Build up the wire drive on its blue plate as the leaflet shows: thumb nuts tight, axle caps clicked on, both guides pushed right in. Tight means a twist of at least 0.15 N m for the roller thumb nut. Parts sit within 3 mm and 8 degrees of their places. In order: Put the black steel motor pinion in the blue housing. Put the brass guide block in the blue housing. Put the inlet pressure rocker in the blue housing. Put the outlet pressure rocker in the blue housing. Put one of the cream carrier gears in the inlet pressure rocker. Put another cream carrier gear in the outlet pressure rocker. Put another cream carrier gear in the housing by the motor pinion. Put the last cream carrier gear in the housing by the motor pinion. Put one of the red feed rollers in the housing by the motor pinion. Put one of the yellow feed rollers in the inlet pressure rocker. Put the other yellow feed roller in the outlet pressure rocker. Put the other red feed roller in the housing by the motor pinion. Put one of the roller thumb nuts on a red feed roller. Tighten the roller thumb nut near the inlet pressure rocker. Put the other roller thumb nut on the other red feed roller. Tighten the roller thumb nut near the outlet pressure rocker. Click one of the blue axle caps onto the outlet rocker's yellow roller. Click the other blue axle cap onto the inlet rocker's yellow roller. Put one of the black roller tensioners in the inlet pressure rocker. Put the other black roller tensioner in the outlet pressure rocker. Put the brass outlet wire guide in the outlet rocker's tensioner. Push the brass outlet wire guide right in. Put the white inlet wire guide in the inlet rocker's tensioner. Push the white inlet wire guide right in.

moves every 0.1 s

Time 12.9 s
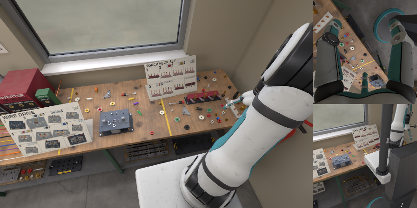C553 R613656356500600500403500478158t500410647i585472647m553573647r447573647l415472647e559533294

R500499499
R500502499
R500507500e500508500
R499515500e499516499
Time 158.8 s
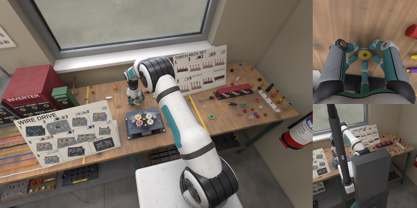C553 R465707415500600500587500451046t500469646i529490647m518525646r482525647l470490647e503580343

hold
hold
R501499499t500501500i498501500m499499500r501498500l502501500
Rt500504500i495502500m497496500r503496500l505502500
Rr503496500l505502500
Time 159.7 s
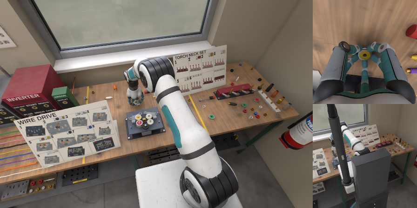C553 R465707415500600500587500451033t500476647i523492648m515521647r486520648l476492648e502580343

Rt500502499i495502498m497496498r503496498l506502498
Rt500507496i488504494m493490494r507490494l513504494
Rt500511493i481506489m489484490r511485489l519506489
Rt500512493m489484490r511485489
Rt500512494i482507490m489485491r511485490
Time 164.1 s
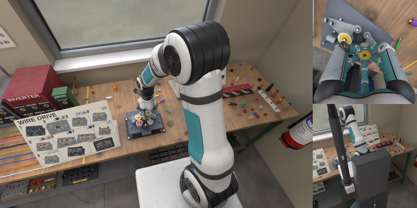C553 R490679372500600500599500485030t500476646i522492646m514519646r487518646l478493646e520540312

R502501499
R502503499
R501504500
R501504500
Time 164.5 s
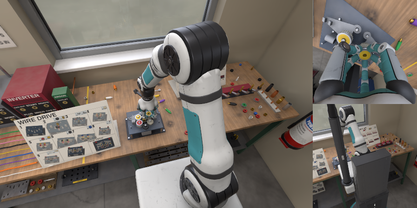C553 R490681372500600500599500485030t500476646i522492646m514519646r487518646l478493646e519540313

R501503499
R501503499t500509496i486506493m493488494r508489494l514503494
R501502499t500503499i495502498m498496498r503496498l505501498
Rt500499500i501500500m500501500r500501500l500500499
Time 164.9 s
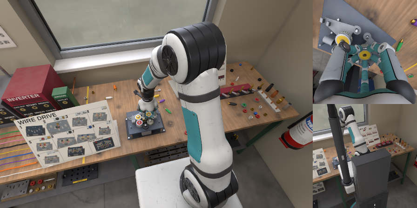C553 R490683372500600500599500485031t500476646i523492647m514519646r486519647l477492647e519541314

Rl499500500
Rm500500499r500500499
Rt500499500i500500499m501500500r500500499
Rt500497500i502499500m502502500r498502500l498499500
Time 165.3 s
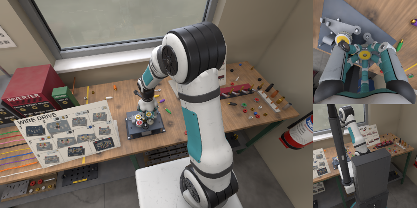C553 R490683372500600500599500485035t500474646i524492647m515521646r485520646l476492647e519541314

Ri503499500m502502500r498502500
Ri503499500r498503500l497499500
Ri502500500
hold
Rm500501500
hold
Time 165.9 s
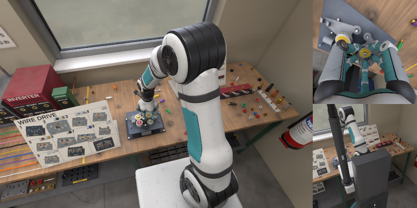C553 R490683372500600500599500485041t500472646i527491647m517523647r483523646l473491647e519541314

hold
R501489499500499500500t500496500i504499500m502503500r498503500l497499499
R503479499500497500500t500493500i507498500m504506500r496506500l493498499
R509479500500490500500t500490500i509497500m506508500r494508500l490497500
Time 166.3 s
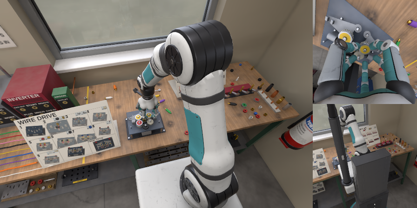C553 R490678372500600500599500487047t500468646i530490647m518526647r482526646l470490646e520539311

R516485501500482500500t500489500i511497500m507509500r493509500l489496500
R524491503500475500500t500489500i511496500m507509500r493509500l489496500
R531496503500471500500t500489500i511496500m507509500r493510500l489496500
R534500502500469500500t500489500i511496500m507510500r493510500l489497500
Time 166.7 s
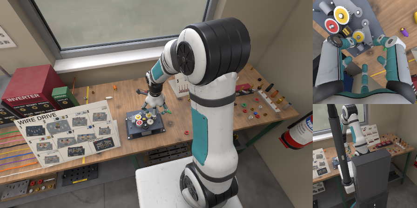C553 R502674374500600500596500528078t500452646i544485647m527538647r472538646l456485646e525537309

R534502502500469500500t500489500i511497500m507510500r493510500l489497500
R533502503500469500500t500489500i511497500m507510500r493509500l489496500
R531502503500470500500t500489500i511497500m507509500r493509500l488496500
R528503502501474499500t500489500i511496500m507509500r493509500l488496500
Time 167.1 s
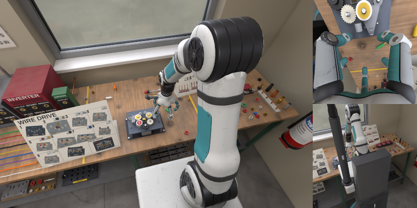C553 R514675375499600499577501564103t500440646i556482647m535548647r465548647l444482647e530536309

R523503502501479499500t500489500i512496500m507509500r493510500l489496500
R513501500500487500500t500489500i512496500m507510500r493510500l489497500
Rt500489500i511496500m507510500r493510500l489497500
R501499499t500488500i511497499m507509500r494509500l489497500
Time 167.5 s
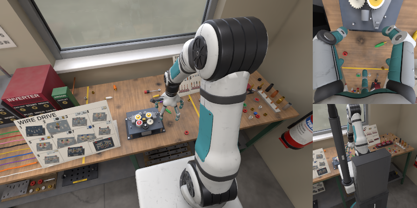C553 R520676375499600500561500579135t500424647i572477647m544561647r455561647l428477647e532537310

Rt500490501i511497500m507509500r494509500l489496500
Rt500491501i511497500m506509500r494509500l489496500
Rt500494501i508497500m505507500r495507500l492497500
Rt500494499r497504500
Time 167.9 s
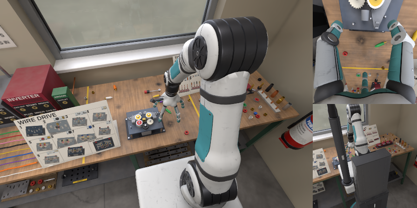C553 R520676376500600500562500579158t500412648i585473647m552572647r448572647l415472647e532537310

Rt500497499 B500495500
B500485500
B500473501
B501462501
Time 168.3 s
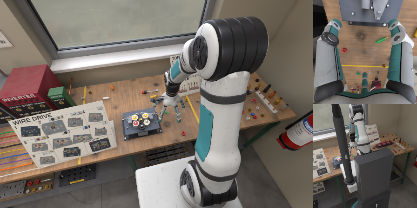C553 R521676376500600500562500579158t500410647i585472647m553573647r447573647l415472647e532536310

B501453501
B501446501
B500441501
B500437501
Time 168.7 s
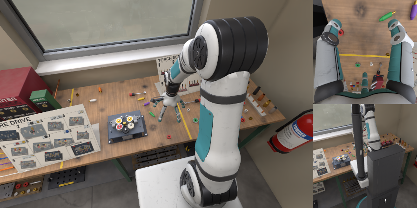C553 R520676376500600500562500579158t500410647i585472647m553573647r447573647l415472647e533536310

B501435501
B501436501
B501439501
B501444501
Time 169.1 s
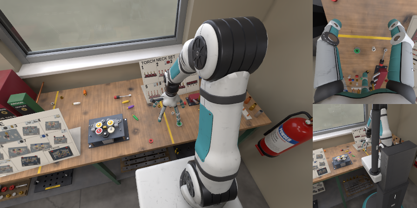C553 R520676376500600500562500579158t500410647i585472647m553573647r447573647l415472647e529537309

B501451501
B500460501
B500470501
B500480500
